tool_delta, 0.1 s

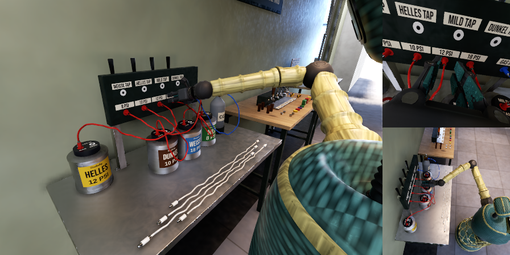R -99 251 1004, -68 31 66, 72 12 69, 32. Base. Camera 638, 0 39 92, 100 0 0

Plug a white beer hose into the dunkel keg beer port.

R490503446490486527500 B500500500
